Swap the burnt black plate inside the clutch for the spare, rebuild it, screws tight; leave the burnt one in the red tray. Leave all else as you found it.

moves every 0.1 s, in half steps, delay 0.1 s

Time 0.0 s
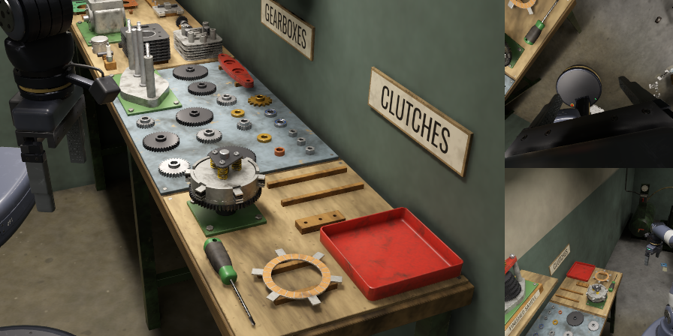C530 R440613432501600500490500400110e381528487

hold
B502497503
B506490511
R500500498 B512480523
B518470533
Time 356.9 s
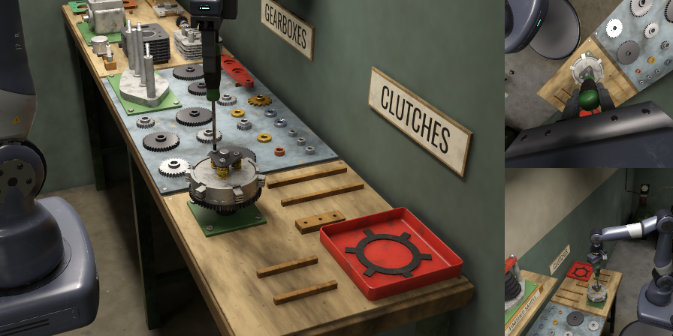C530 R483605514500600500516500599032e422527460

R504502501500618498500
R504502501500620498500
R504502501500618498500
R504502499500620498500
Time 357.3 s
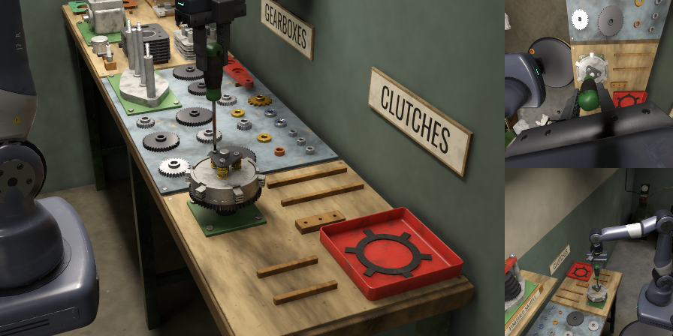C530 R484605515500600500585500552032e423527461

R504502499500618498500
R505502497500620498500
R505502497500618498500
R503502496500618498500
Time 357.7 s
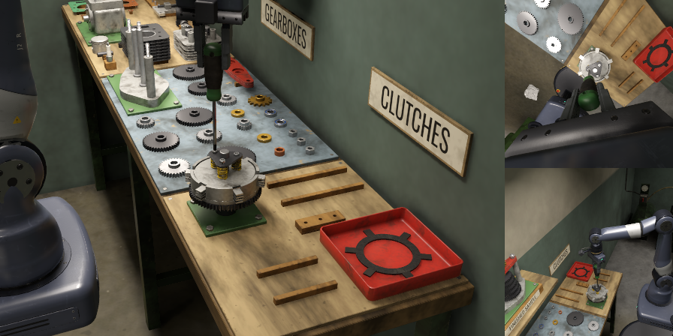C530 R485605515500600500594500466032e423527461

R503502496498620498500
R503502494498620498500
R501502494500618498500
R501502494500618498500
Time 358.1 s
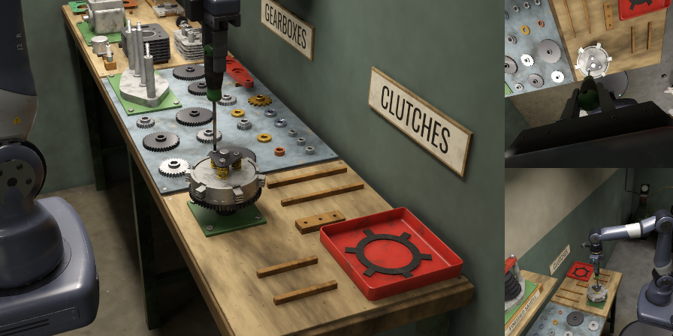C530 R485605514500600500534500406032e423527461

R499502494498618498500
R499502496498620498500
R499502496500618498500
R499502496500620498500
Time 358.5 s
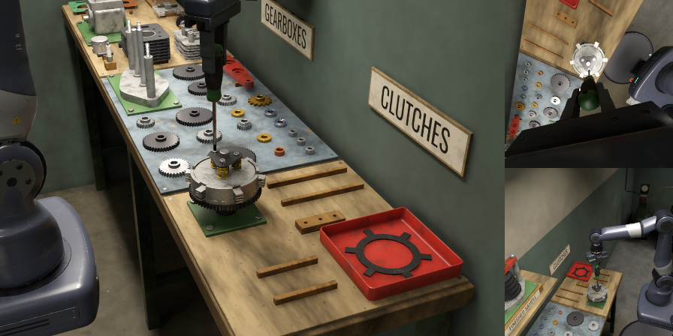C530 R485605514500600500458500409032e423527461

R496502497500618498500
R496502497498620498500
R498500498500610500500
R498494498500562500500
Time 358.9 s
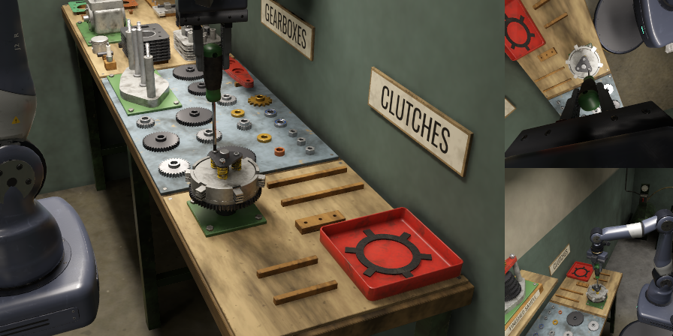C530 R484605513500600500401500486032e422527460

R500486498500506500500
R502488498500446500500
R502496498500404500500
R502498498500386500500
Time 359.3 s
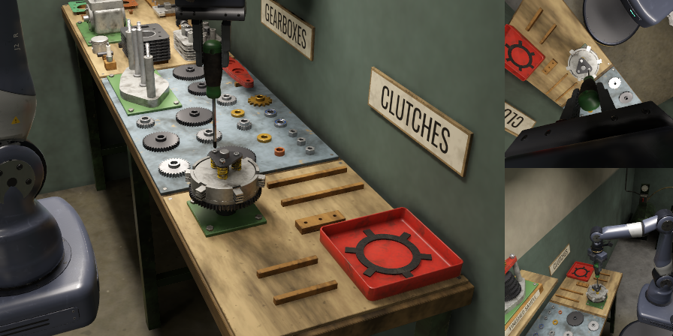C530 R484603513500600500400500496032e422527460

R502498500500384500500
R504500501502384502500
R504500501502384502500
R502498500500384500500
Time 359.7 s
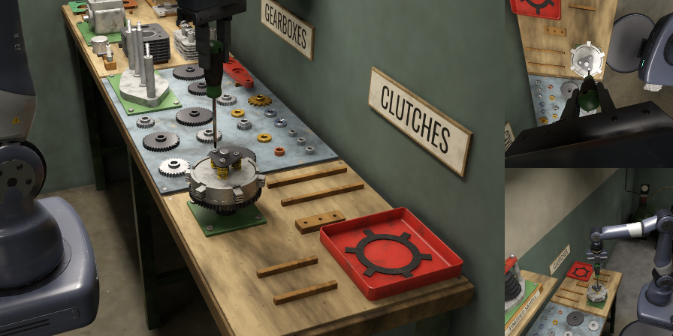C530 R485603514500600500439500421032e422527460

R500498502500384500500
R500500502500382502500
R500500502500384502500
R500498502502384500500
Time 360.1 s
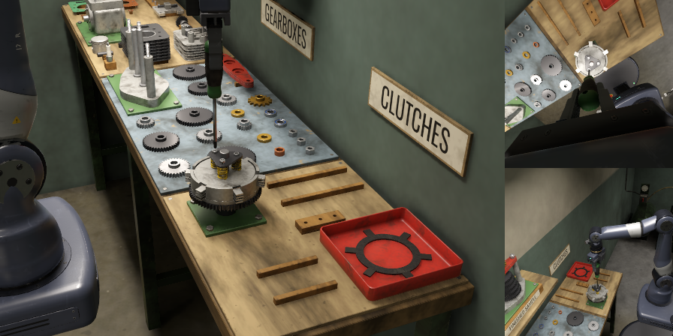C530 R485603514500600500521500402032e423527461

R498498502502382500500
R498500500500382500500
R498500500500384500500
R496500499500384502500
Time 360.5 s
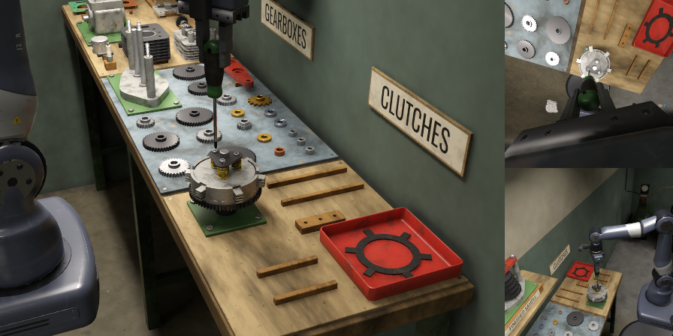C530 R485603515500600500584500445032e423527461

R496498499500384502500
R496498499500382500500
R496498497502384500500
R496498497502384500500
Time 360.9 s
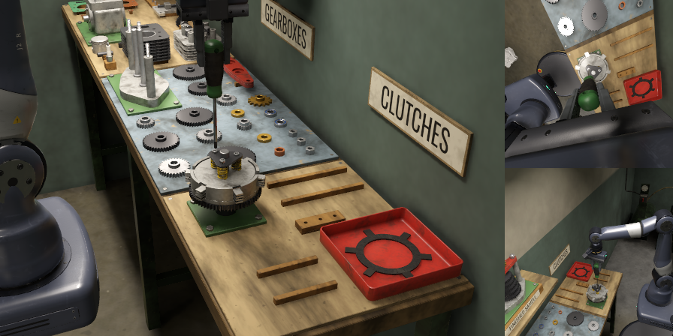C530 R484603515500600500592500540032e422527461

R497500495500384500500
R497500495500384500500
R497500495500390502500
R499506496500432502500
